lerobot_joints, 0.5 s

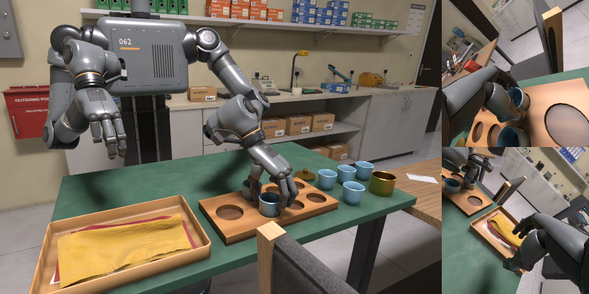R joints 2 16 -24 144 4 -103 22, 434 -151 179, 0 0 -100, 99 17 0, 61, tips 17 8 124, 27 85 125, 6 86 125, -13 40 67. L joints 30 33 -45 98 8 -88 79, 612 171 57, 0 1 -100, -87 -49 -1, 45, tips 17 -17 123, 26 -77 125, 6 -79 124, -13 -42 58. Torso joints 669. Base. Camera 1052 -159 381, -86 39 -34, 42 91 1
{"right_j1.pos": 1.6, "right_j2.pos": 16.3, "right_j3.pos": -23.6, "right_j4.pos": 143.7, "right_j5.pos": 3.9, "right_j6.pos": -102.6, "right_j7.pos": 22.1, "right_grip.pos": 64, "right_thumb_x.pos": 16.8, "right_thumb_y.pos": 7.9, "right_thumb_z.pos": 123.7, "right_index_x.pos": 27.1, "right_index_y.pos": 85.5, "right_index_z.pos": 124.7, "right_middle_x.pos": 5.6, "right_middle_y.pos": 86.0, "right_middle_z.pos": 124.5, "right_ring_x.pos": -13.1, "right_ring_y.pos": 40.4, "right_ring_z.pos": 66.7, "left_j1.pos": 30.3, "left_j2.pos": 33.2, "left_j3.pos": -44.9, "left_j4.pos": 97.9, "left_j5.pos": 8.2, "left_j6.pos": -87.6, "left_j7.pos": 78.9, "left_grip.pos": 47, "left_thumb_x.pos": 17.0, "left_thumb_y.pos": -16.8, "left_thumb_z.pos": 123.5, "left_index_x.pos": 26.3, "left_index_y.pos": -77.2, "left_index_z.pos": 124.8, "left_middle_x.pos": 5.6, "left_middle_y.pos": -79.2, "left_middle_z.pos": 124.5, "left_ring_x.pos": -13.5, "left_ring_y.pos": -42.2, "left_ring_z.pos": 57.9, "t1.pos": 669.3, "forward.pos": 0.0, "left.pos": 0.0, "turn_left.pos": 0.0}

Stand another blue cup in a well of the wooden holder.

{"right_j1.pos": 1.6, "right_j2.pos": 16.3, "right_j3.pos": -23.6, "right_j4.pos": 143.7, "right_j5.pos": 3.9, "right_j6.pos": -102.6, "right_j7.pos": 22.1, "right_grip.pos": 64, "right_thumb_x.pos": 16.9, "right_thumb_y.pos": 7.7, "right_thumb_z.pos": 123.7, "right_index_x.pos": 26.8, "right_index_y.pos": 85.7, "right_index_z.pos": 124.7, "right_middle_x.pos": 5.6, "right_middle_y.pos": 86.2, "right_middle_z.pos": 124.5, "right_ring_x.pos": -13.2, "right_ring_y.pos": 40.4, "right_ring_z.pos": 66.8, "left_j1.pos": 30.3, "left_j2.pos": 33.2, "left_j3.pos": -44.9, "left_j4.pos": 97.9, "left_j5.pos": 8.2, "left_j6.pos": -87.6, "left_j7.pos": 78.9, "left_grip.pos": 52, "left_thumb_x.pos": 16.7, "left_thumb_y.pos": -14.8, "left_thumb_z.pos": 123.5, "left_index_x.pos": 26.3, "left_index_y.pos": -79.3, "left_index_z.pos": 124.8, "left_middle_x.pos": 5.6, "left_middle_y.pos": -81.9, "left_middle_z.pos": 124.6, "left_ring_x.pos": -13.4, "left_ring_y.pos": -42.4, "left_ring_z.pos": 58.5, "t1.pos": 669.3, "forward.pos": 0.0, "left.pos": 0.0, "turn_left.pos": 0.0}
